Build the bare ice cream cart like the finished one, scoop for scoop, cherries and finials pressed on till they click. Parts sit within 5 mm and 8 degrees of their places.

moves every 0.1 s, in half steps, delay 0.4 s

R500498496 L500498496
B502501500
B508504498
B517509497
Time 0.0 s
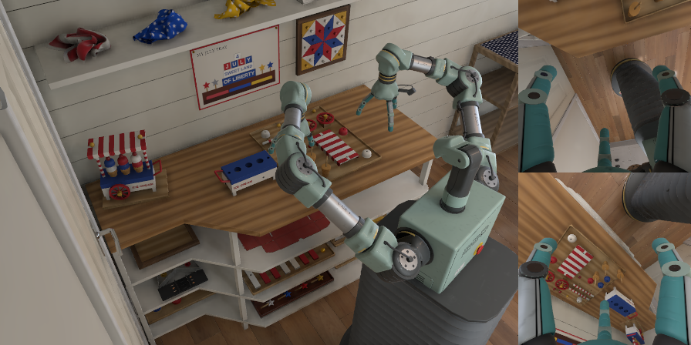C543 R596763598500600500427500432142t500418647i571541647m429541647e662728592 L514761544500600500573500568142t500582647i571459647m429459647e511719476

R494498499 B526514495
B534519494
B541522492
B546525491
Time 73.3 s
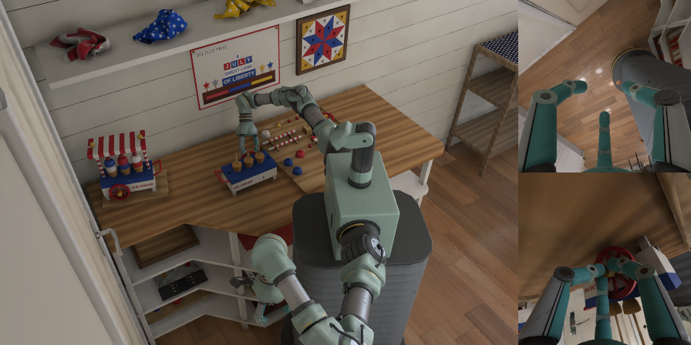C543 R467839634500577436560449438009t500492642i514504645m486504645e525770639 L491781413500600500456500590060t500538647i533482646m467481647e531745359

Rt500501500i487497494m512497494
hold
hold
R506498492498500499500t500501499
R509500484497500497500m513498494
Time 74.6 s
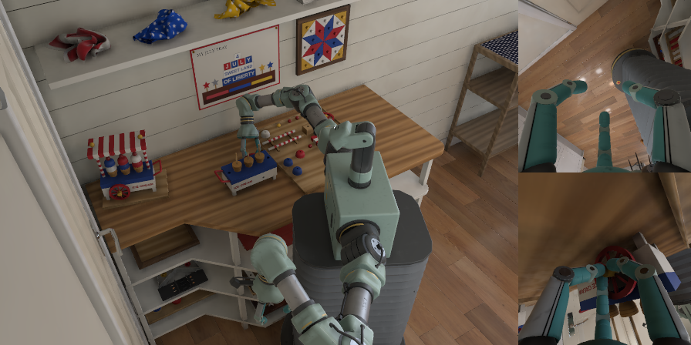C543 R469840630501576435559447439009t500492642i515504645m486503645e528771640 L491781413500600500456500590060t500538647i533482646m467481647e531745359

Rt500496501i503502500m497502500
Rt500496501i502502500m498503500
Rt500494502i501504500m499504500
Rt500493503i501504501m499504501
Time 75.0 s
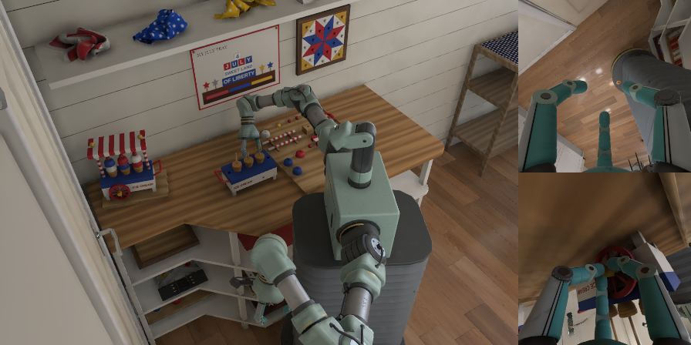C543 R469840629501575434559446440013t500490642i517504646m484504645e529771640 L491781413500600500456500590060t500538647i533482646m467481647e531745359

Rt500494503m499504501
Rt500496502i501502501
hold
Rt500498500i500502500
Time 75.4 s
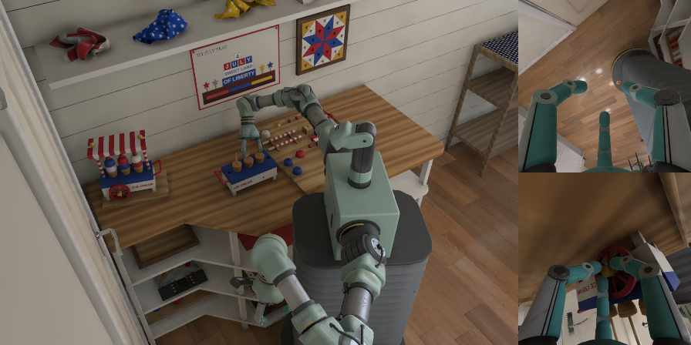C543 R469840629501575434559446440021t500484644i518507646m482507645e529771640 L491781413500600500456500590060t500538647i533482646m467481647e531745359

Ri500501500
Rt500499500m500501500
R500498500
R493496515
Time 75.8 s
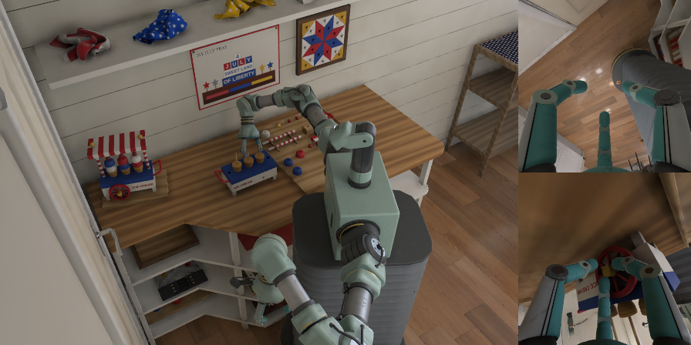C543 R469840629501575434559446440026t500479646i519510647m481510646e529771640 L491781413500600500456500590060t500538647i533482646m467481647e531745359

R485494528
R482478534
R483458532
R490426522
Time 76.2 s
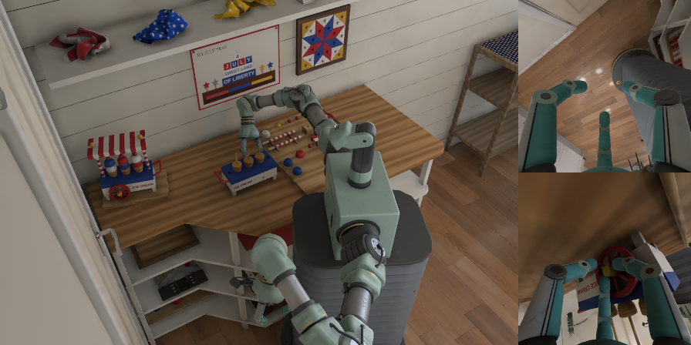C543 R469840630501575434559446440027t500478646i519511647m481511646e528771640 L491781413500600500456500590060t500538647i533482646m467481647e531745359

R497404512i499500500
R502398501t500503499i495497498m505497498
R506406492t500499500i499500500m500500501
R508426488t500504499i495497498m505497498
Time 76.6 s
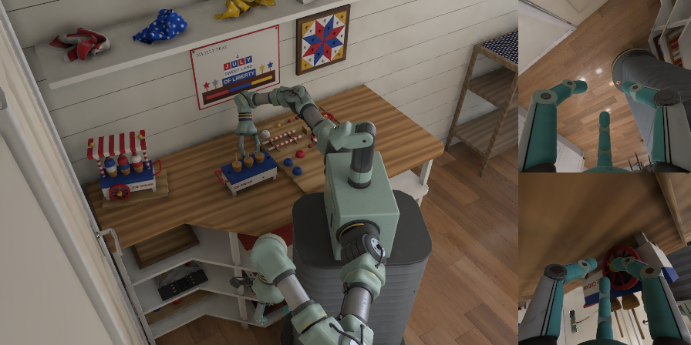C543 R466837635502575434559446440027t500478646i519511647m481511646e523770638 L491781413500600500456500590060t500538647i533482646m467481647e531745359

R507446490t500499501i502501501m498501501
R505466494
hold
hold
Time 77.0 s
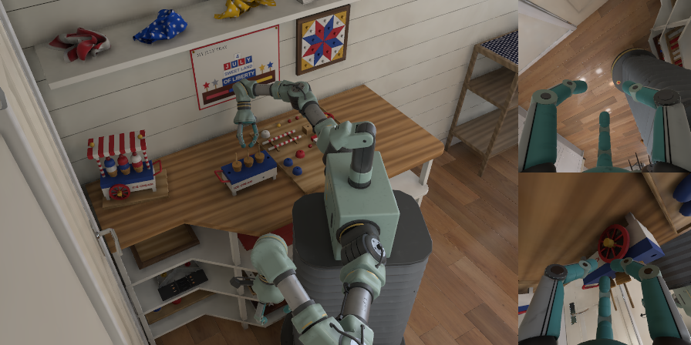C543 R466822635501575434559446440024t500479646i516509646m483510646e525766639 L491781412500600500456500590060t500538647i533482646m467481647e531745359

hold
hold
B500500499
B499499492
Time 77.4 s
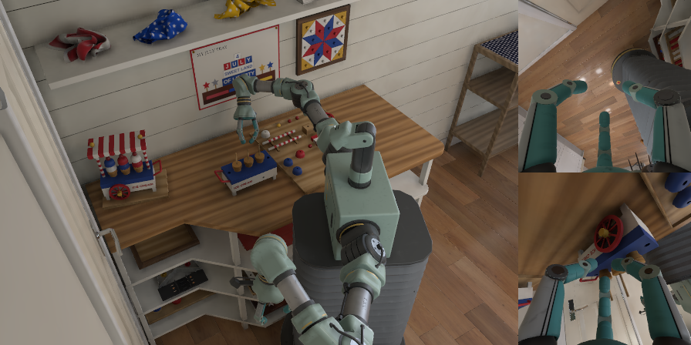C543 R467817634501575434559446440026t500479647i518510646m482510646e528765640 L491781413500600500456500590060t500538647i533482646m467481647e531745359

B497498479
B495496462
B494495448
B492493437
B491493429
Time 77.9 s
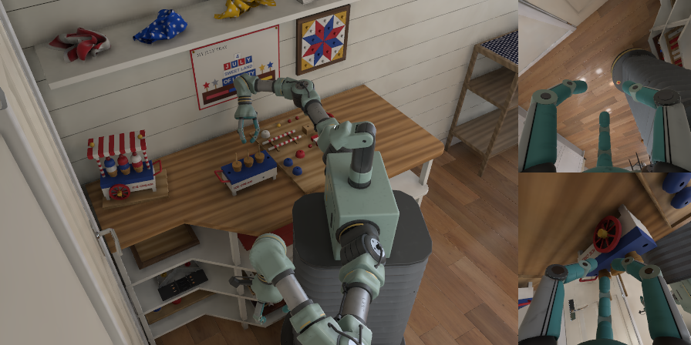C543 R469817636501575434558446439026t500479647i518510647m482511647e529765640 L490781413500600500457500590060t500538647i533482646m467481647e530745359

B490493425
B490493425
B491493429
B492493436
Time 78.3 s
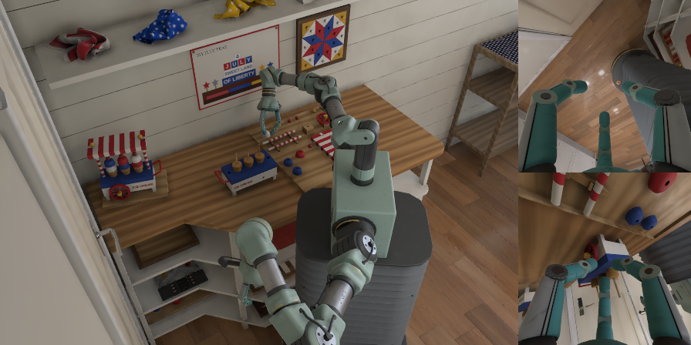C543 R494817651490575435548446431026t500479647i518510647m482511647e551765646 L481781428500600500471500596060t500538647i533482646m467481647e514745367

B493495447
B495496461
B497498477
hold
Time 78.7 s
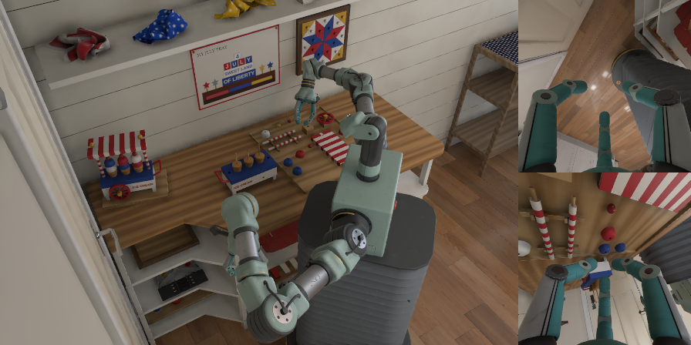C543 R532817666477575438532446422026t500479647i518510647m482511647e586765648 L472781450500600500492500600060t500538647i533482646m467481647e492745384

hold
hold
hold
hold
